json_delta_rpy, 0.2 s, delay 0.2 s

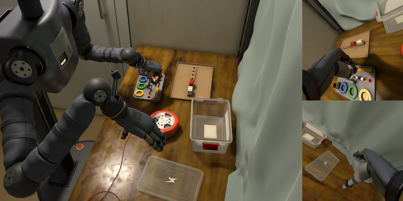R 490 -312 383, 0 0 -100, 100 0 0, 96, tips 15 -12 123, 21 106 124, 4 106 125, -13 107 122, -28 104 102. L 420 256 93, 6 3 -100, -84 -54 -7, 0, tips 15 -37 124, 16 -57 125, 6 -45 62, -10 -43 56, -22 -42 51. Base. Camera 646 -854 1123, -16 68 -72, 98 19 -4

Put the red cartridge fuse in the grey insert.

{"left": {"position": {"x": -6.6, "y": -7.3, "z": -9.7}, "grip": 0.01}}
